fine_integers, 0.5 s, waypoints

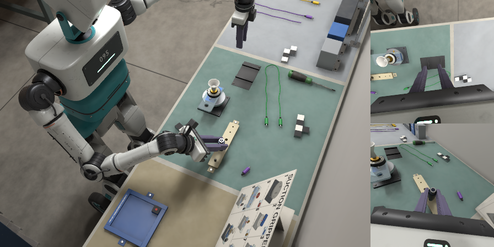R 588 30 55, 43 66 -61, 84 -55 0, 24. L 477 420 186, 0 0 -100, -10 100 0, 35. Base. Camera 906 -639 1243, -33 47 -82, 86 50 -6
58770,3032,5453,-21961,-11901,-10777,2438,47691,41954,18624,-1556,31328,66,3461,0,0,0

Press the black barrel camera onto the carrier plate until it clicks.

55316,8437,10216,-20700,-13305,-10178,0,47685,41957,18610,-1556,31330,66,3461,-20,0,1
